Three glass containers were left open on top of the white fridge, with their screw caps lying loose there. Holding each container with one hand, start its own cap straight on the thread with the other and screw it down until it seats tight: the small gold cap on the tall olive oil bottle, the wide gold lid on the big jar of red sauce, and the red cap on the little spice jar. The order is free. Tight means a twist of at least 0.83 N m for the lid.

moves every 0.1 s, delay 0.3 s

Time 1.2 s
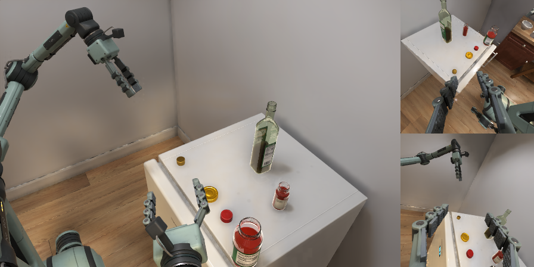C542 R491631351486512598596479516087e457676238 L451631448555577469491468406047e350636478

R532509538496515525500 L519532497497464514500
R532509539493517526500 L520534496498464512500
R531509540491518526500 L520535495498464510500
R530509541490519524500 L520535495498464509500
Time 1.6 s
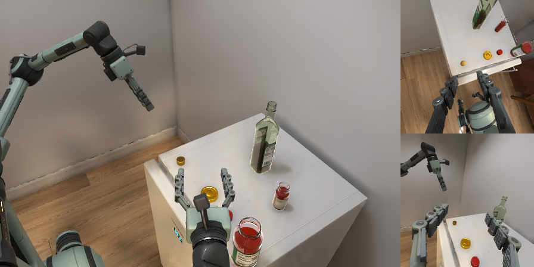C542 R506636368496508600599510503087e467681249 L460644447545589492547469417047e358629474

R528511540488519521500 L519536494498464508500
R526512539487520518500 L519536494497465507500
R525513538487520514500 L518536495496466505500e532499483
R523514537487520509500 L518536497496466504500
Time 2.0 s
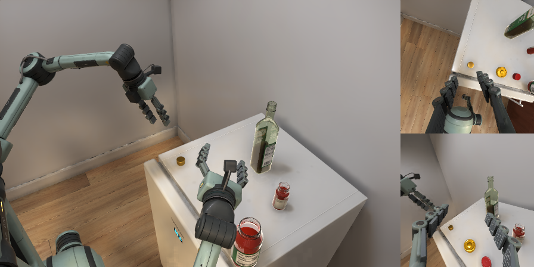C542 R518641387515525596587543475087e477674262 L469660445529595510587478456047e372625468

R522515536487519504500 L517536498494466504500
R521517535487518500500 L516536499492467504500
R520519533488517495500 L515534501491469504500
R519519531489516490500 L513531503490471503500
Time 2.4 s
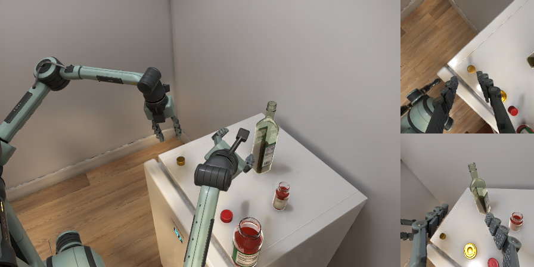C542 R529647404533547582567549445087e485665283 L477676443513598516599485508047e387625460

R518520529489515486500 L509524503491477502500
R516520527490513482500 L506516502493485502500
R514519523492511481500 L503508501496492501500
R512517519494509481500 L501503500499497500500
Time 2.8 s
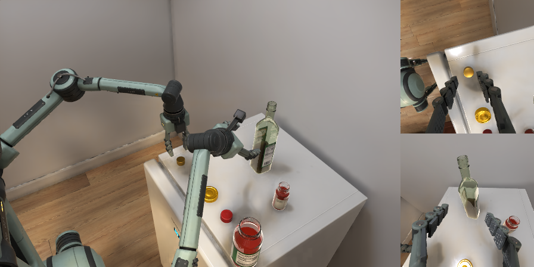C542 R537656419555556562556530423087e487658303 L483690444502600505585496553047e398632456

R509513514496507484500
R506508509498504489500
R504504503499503494500
hold
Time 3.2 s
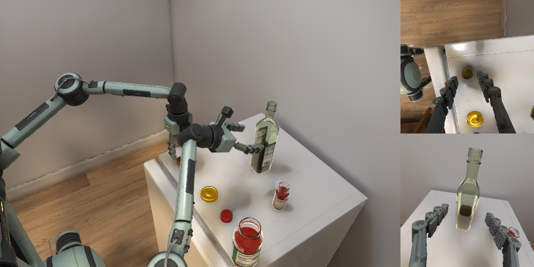C542 R542664430577544546550505413087e486658318 L484694444500600500579500562047e400636456

hold
hold
hold
R501500500
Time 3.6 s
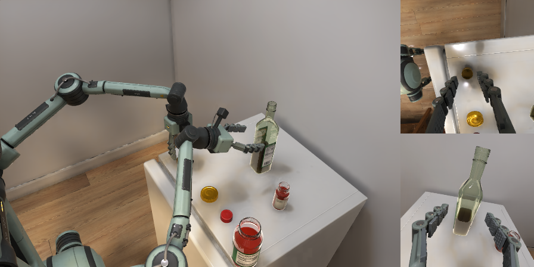C542 R543666431582539543547500412087e485659322 L484694444500600500579500562047e400636456

hold
R503501501 L500504500
R506503503 L500509500
R511506506 L500515500
R515507509 L500518500
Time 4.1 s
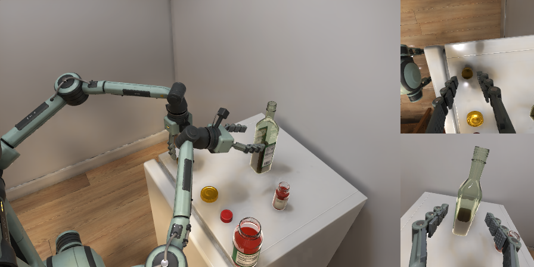C542 R543666431582539543547500412087e485659322 L484694444500600500579500562047e400636456

R518506510 L500518500
R519505510 L501514500500500500472
R517503510 L500510500
R515502508500499500461 L500506500
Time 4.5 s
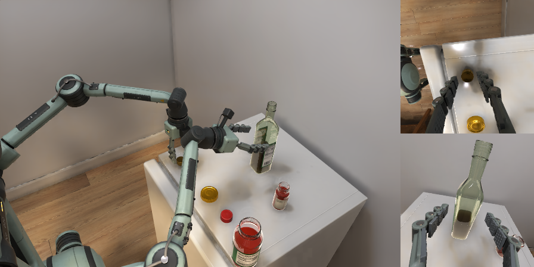C542 R548668434581539543547500411087e485660325 L484699444500600500579500562047e400638457

R510501506
R505500503
hold
R501500500
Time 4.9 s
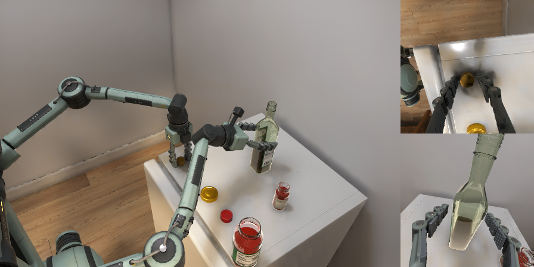C542 R556670438581539543547500412087e483661331 L485704444500600500579500561045e401640457

hold
L500500500
hold
hold
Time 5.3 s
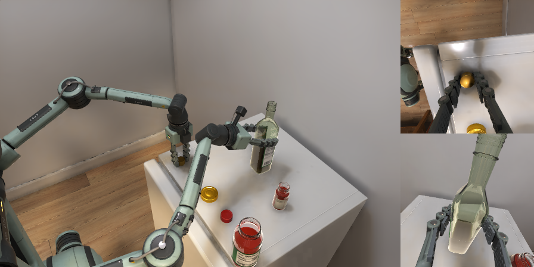C542 R557670439581539544547500412061e483661332 L485704444500600500579500562031e401641457

R501499500 L500496500
R500497500 L500490500500500499500
R496494499500498498500 L501479499501500497500
R490492498500496497500 L501470497502499494500
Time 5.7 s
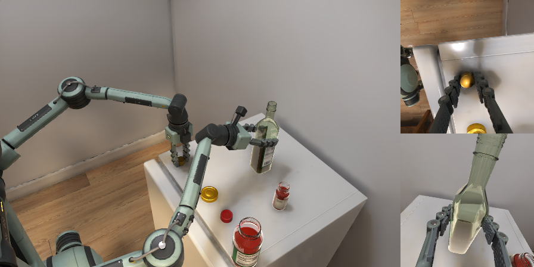C542 R557670439581539544547500412061e483661332 L485704444500600500579500561031e401640457

R481489495500492496500 L502462495503499489500
R472489493499488494500e509498469 L503458494504499485500
R465492491499484493500e509500461 L504454492504499485500
R459495489499481492500e507502455 L504452490503499486500
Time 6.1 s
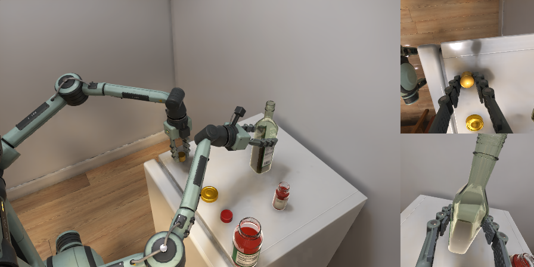C542 R556669438580538546550499413061e483661329 L485696444505600501578495562031e398636458

R457498487498480491500 L504451489502499490500e488481494
R456497487498480491500 L505448489500499493500e495477489
R456495486499480491500 L505448487499499496500
R458499486498481491500 L504451487499499499500
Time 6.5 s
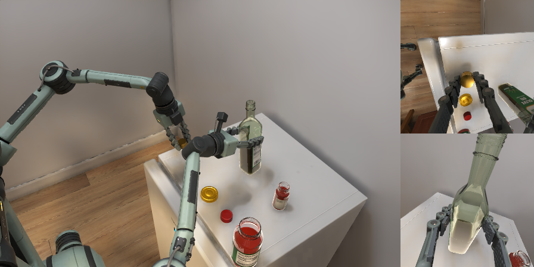C542 R541667434572531562567492427061e487661313 L487676440527596507574475562031e389627460

R465499488499483492500 L505451487499498500500
R471498490499486493500 L505451486499498500500
R479498492499490495500 L505453486499498500500
R487497495500494497500 L505460486499498501500
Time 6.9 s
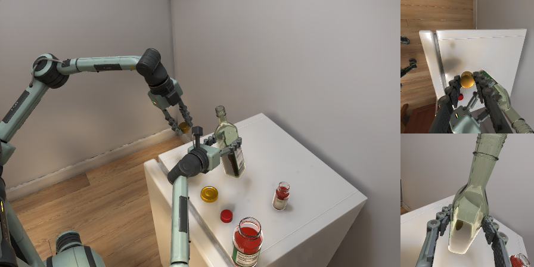C542 R522666428554525580584480449061e487662295 L489654435533594507571471564031e390618453

R494498498500497498500 L504471490499499500500
L502482493
L501492498
L500498499
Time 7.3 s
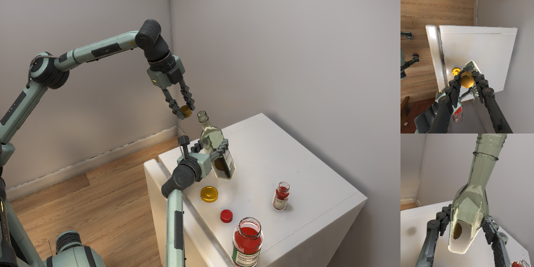C542 R513666425543522587589473463061e486662287 L491634429531595506570473566031e396611441

hold
hold
hold
hold
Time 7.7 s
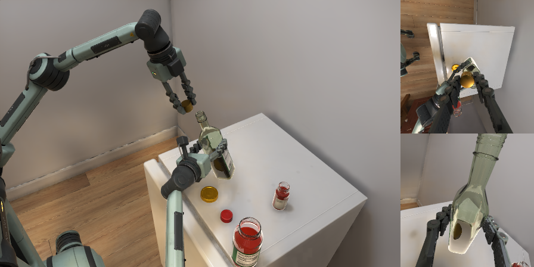C542 R512666425542522588589472464061e486662287 L492629427532595505569473567031e397609437

L505500497
L511500494
L517501491
L519501491
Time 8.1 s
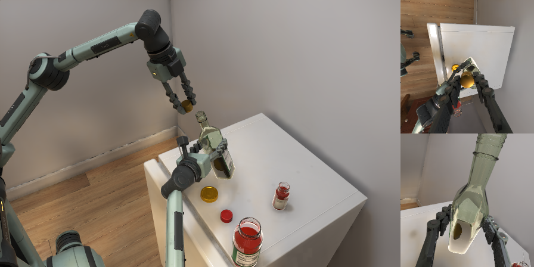C542 R512666425542522588589472464061e486662287 L492629427532595505569473567031e397609437

L513502494
L506503497
L502501499
hold
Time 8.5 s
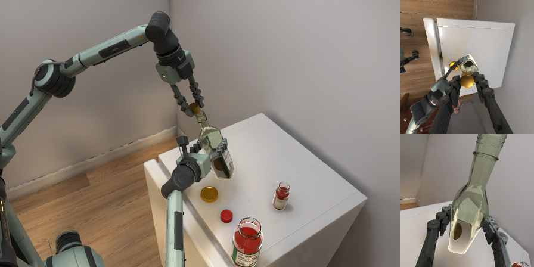C542 R512666425542522588589472464061e486662287 L498629424531595505570473567031e404611429

hold
hold
hold
hold
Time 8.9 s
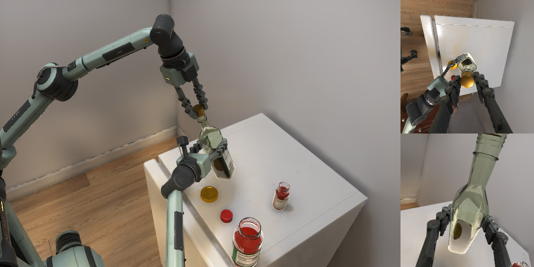C542 R512666425542522588589472464061e486662287 L500630423532595505569473567031e406612427

hold
L499499500
hold
hold
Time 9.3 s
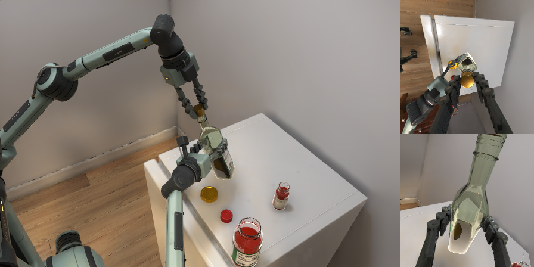C542 R512666425542522588589472464061e486662287 L500630423532595505569473567031e406612427

hold
hold
L499500499499500501500
L500501499
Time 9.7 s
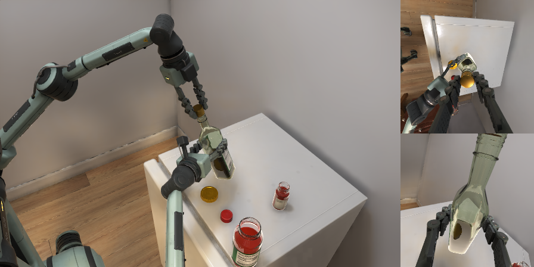C542 R512666425542522588589472464061e486662287 L500630423532595505569473567031e405612427

L501503500
L501505500
L500505500
L501504500
